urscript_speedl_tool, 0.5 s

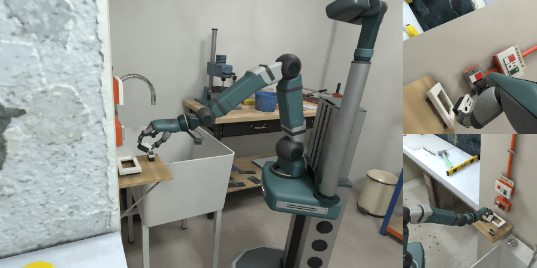R -179 342 847, -64 76 7, -71 -56 -43, 24, tips 15 20 124, 15 74 125, 7 44 64. Base. Camera 437, 2 33 94, 100 -6 0

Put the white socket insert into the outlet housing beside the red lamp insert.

speedl(in_tool([-0.021, 0.052, -0.031, -0.97, -0.05, 0.41]), a=5)
rq_move(231)
set_thumb([0.000, 0.000, 0.000])
set_index([0.000, 0.000, 0.000])
set_middle([0.000, 0.000, 0.000])
set_base([0.000, 0.000, 0.000])
